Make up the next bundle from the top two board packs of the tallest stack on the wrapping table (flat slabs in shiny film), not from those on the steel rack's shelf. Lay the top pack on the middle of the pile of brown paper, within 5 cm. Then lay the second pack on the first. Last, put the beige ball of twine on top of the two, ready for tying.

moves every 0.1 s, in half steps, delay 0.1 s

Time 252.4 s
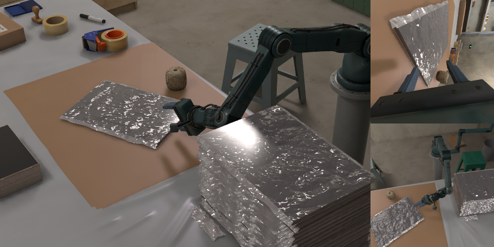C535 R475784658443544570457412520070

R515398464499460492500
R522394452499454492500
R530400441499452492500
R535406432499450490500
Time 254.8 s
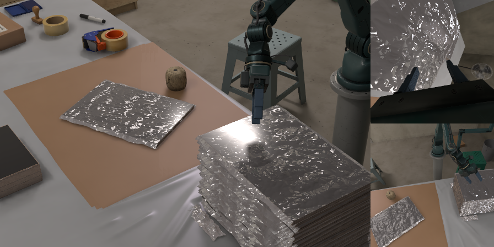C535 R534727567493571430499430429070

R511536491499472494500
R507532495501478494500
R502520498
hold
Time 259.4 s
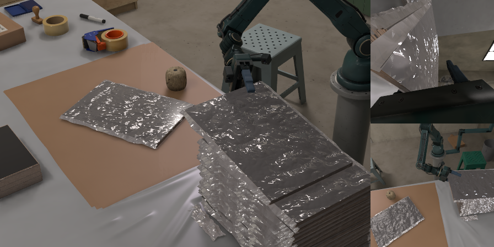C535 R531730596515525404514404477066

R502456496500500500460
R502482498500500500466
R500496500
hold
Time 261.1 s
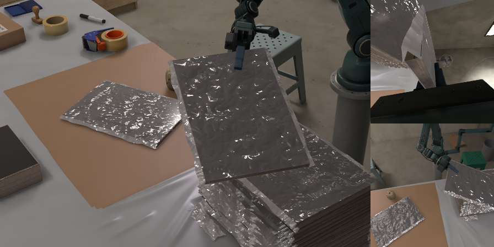C535 R523709600480528406506405470013

R456498529492536501500
R456502531492538503500
R453506534492538503500
R451510536492536503500
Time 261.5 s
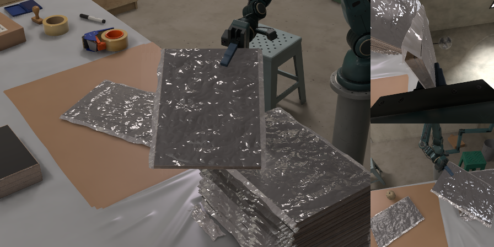C535 R514710606455527415497404471013

R449514538492536503500
R451518538493536505500
R450520542493536505500
R450522544493536505500
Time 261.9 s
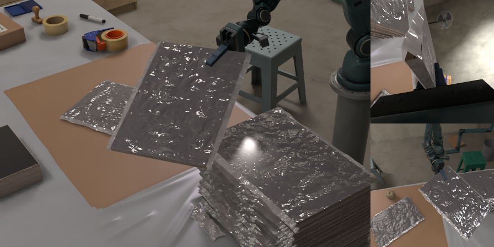C535 R504714613433527431489404473013

R450526544493536505500
R450530544495536505500
R450532544495536505500
R450532544495536507500
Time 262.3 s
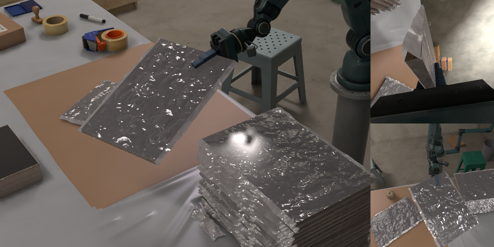C535 R494721623416527452482404477013

R452534544495536507500
R452536546497536508500
R454538547497536508500
R454540547497536508500
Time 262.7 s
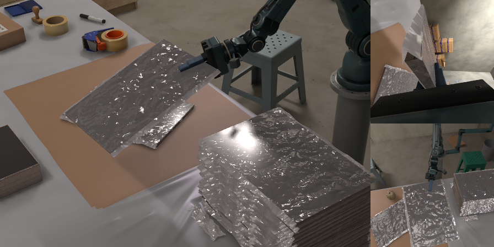C535 R484729632406527477477404484013

R456540547499536508500
R456542549499536508500
R460540547499536508500
R462542548499536508500
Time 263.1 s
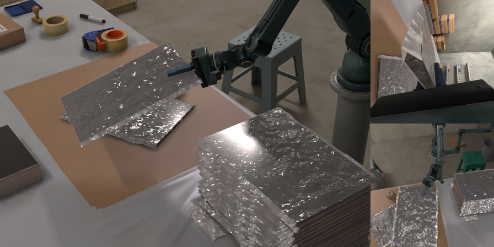C535 R475738642404526504474404491013

R464542548499538508500
R466542546501538508500
R470542543501536506500
R472542543501536508500
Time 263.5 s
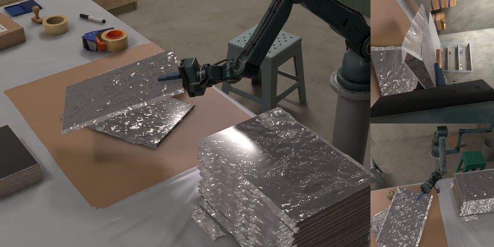C535 R468748651408526530472404499013

R473542541503536508500
R475542537503538508500
R480538532503534506500
R484536530503532508500
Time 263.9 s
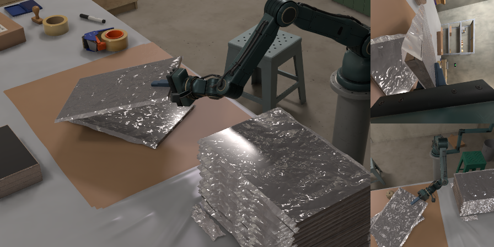C535 R462757659420527554473404507013

R487532527505528509500
R489532523505526509500
R489534521505520507500
R490538519505516507500
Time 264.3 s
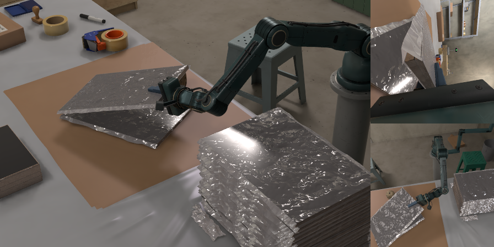C535 R460765665434527570475404513013

R490536515507508509500
R493532509
R496526503509500509500
R498520502509500507500
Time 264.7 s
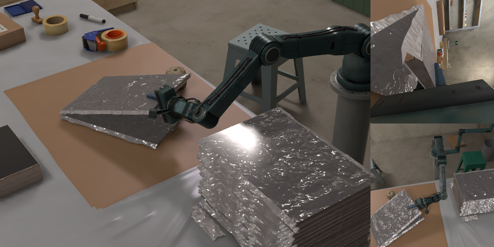C535 R458773668439525575477404514013

R500512502
R500502502505500505500
R500498500
hold
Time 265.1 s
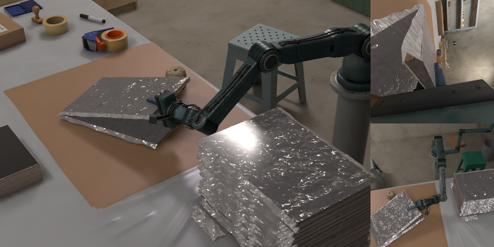C535 R458777668439522576479403512013

hold
hold
hold
R500494500
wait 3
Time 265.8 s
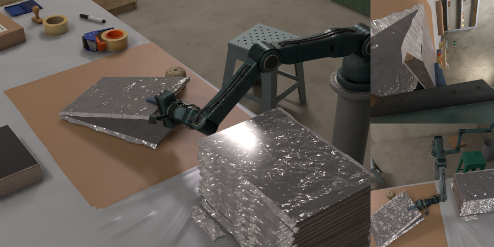C535 R458777668439522576479403512013

R500498500500502500517
hold
hold
hold
R500500500500500500500
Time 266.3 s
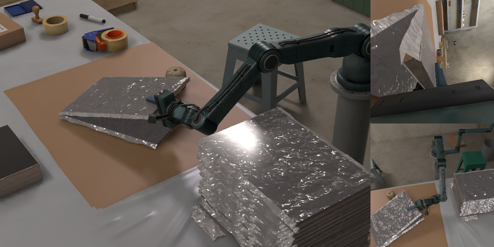C535 R457776668440523576479403512015

hold
R502500498498500498539
R506508497495500491500
R511514493492500485500
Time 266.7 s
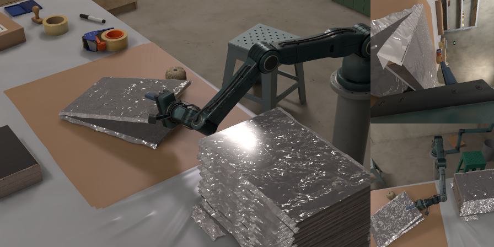C535 R457776668440522577479403512041

R515520492489500478500
R515524490487498476500
R517534490487498476500
R519538490488500480500
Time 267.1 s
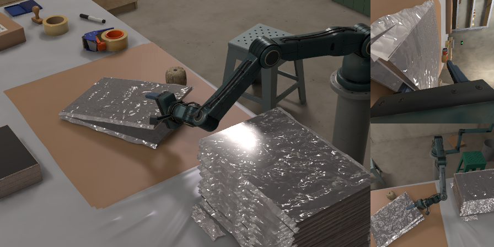C535 R460780667443535574467407518070

R528530485
R539514479497500496500
R546502473
R545498475500500498500
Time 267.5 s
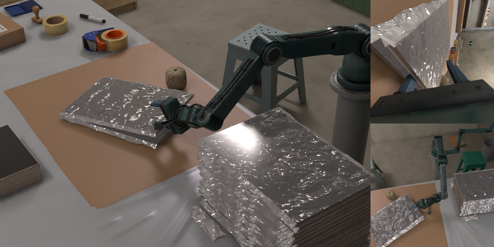C535 R465786664446543572459411522070

R545498475
R541498479
R526500485
R511502495
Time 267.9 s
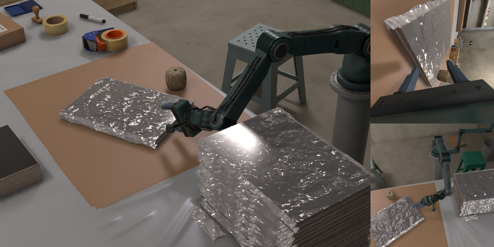C535 R473786660446543572459412522070

hold
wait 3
R500502500
R500504500
hold
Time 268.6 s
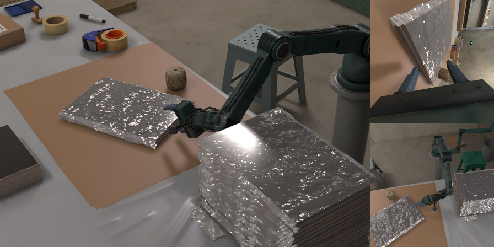C535 R476786658446543572458412522070

hold
hold
R502484502503490492530
R503466506508478485500
R503456521513468477500
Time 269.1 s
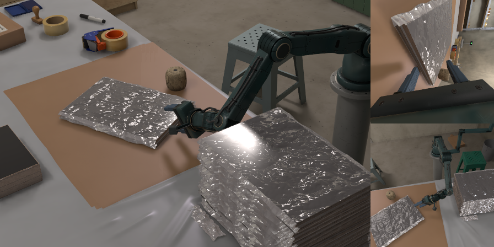C535 R476786659445544571457412520070

R507460537516462472500
R509464558518456468500
R511470570518454466500
R514478582518454466500
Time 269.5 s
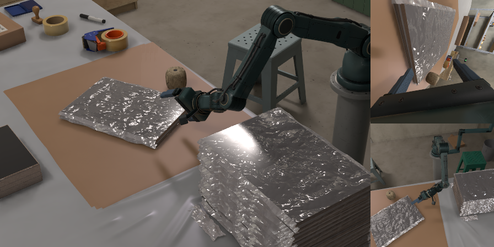C535 R477778665437548561439421498100

R513484590518454466500
R514488596518454466500
R514492596518454466500
R516496599518454466500
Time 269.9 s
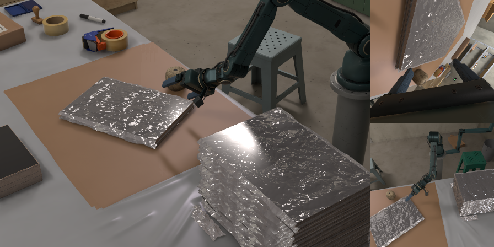C535 R479774683432556547428439467100

R514500596518456466500
R512502594518456468500
R513504592516454466500
R513506590518454466500
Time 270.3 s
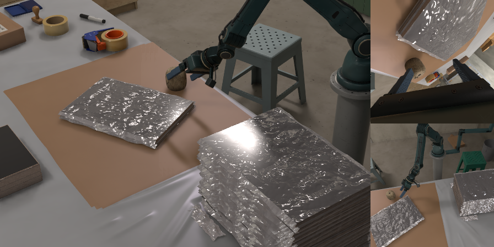C535 R482774700433565535430459442100

R511508586518454466500
R509512574518454468500
R506512561516456468500
R503514543516462472500
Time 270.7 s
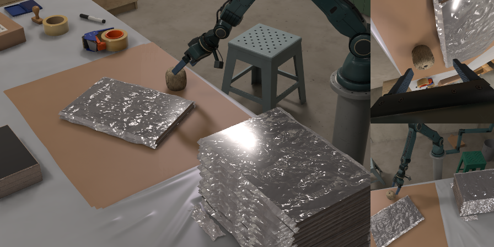C535 R484775718440576524445482419100

R501514528513468477500
R499512512508480485500
hold
hold
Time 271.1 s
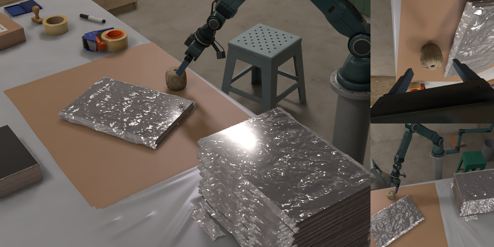C535 R485778726450585517466499406100

hold
R491520505
R481540510
R470556512
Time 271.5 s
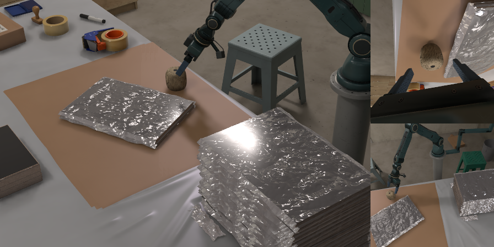C535 R484778726450585517467500406100

R466558514
R468556512
R472550511
R477540509
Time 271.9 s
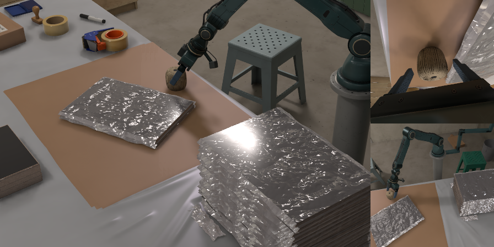C535 R478790729451585517467500406100

R481532508
R489520505
hold
hold
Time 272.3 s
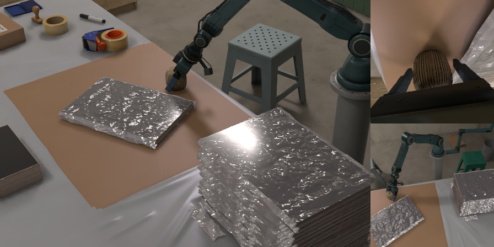C535 R474797730450585517467500406100

R500498500500500500466
hold
hold
hold
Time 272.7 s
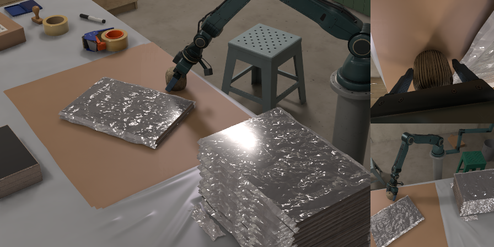C535 R474797730450585517467500406085

hold
hold
hold
R500500500500500500492
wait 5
R497476496500498500500
R489454489500494500500
R473438472500492500500
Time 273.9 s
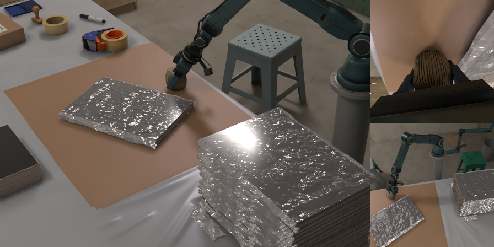C535 R474796730450585517467500406072

R455440458500490500500
R437450440500488500500
R426464430500488502500
R421480424500488502500
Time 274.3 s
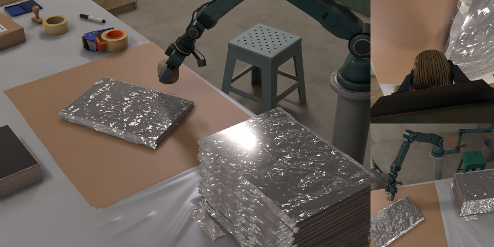C535 R466784722449585514474500404072

R417490421500488500500
R417500419500488500500
R419506421500488500500
R425512426500488502500
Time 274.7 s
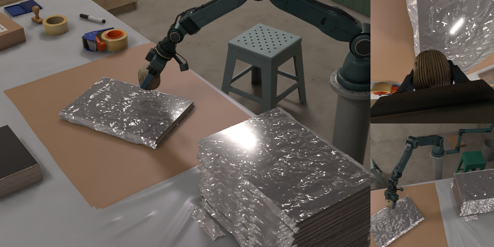C535 R450782706449585510482500402072

R432518433500488502500
R446524447500490502500
R457526460500492500500
R471526472500492500500
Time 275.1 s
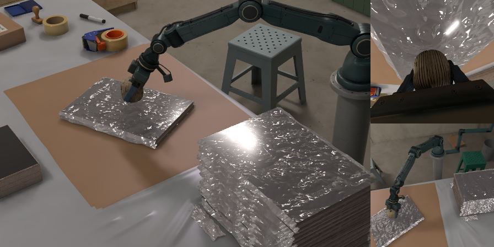C535 R437785694448585506488500401072

R484526484500494500500
R493516495500496502500
hold
hold
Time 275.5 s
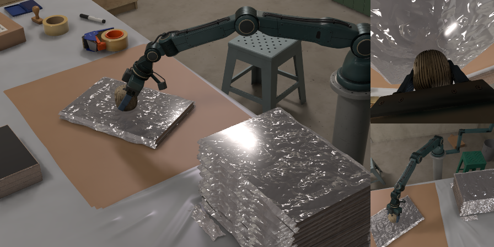C535 R432790689447585503493500400072

hold
R500500500
R500500500500500500528
hold
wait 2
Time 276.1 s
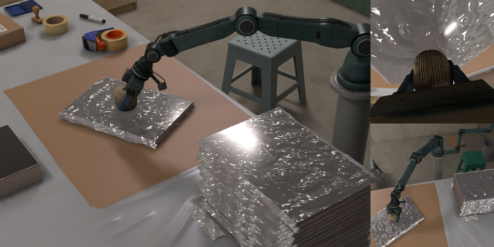C535 R432790689447585503494500400074

hold
hold
R502498500
R512482500
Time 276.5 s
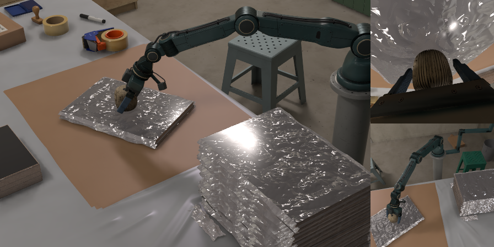C535 R432790689447585503494500400100

R524460499
R534440498
R539430497
R543420497
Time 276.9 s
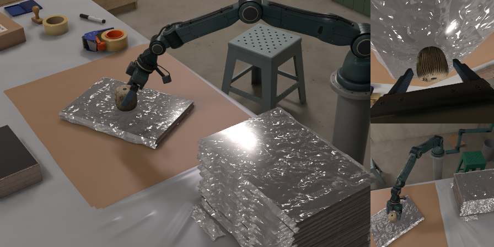C535 R437782689447585503494500400100

R545414496
R541414497
R535420496
R529432498
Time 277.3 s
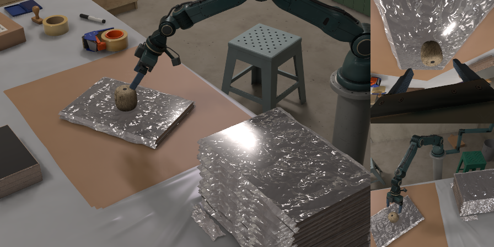C535 R445765688447585503494500400100

R522444499
R512466500
R504486500
hold
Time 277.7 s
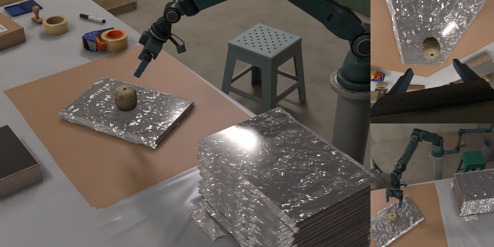C535 R449755688447585503494500400100

R500500500
hold
hold
hold
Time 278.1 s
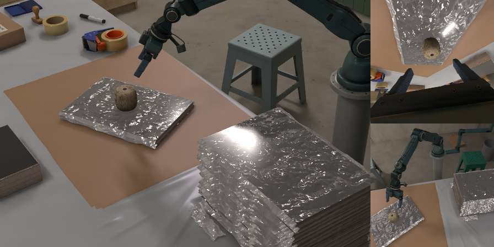C535 R449755688447585503494500400100

hold
hold
hold
hold
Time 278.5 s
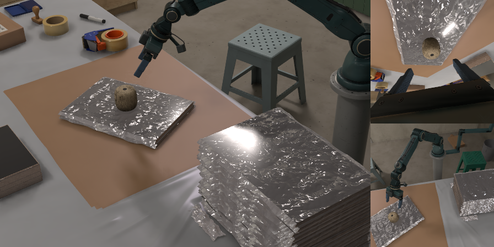C535 R449755688447585503494500400100

done
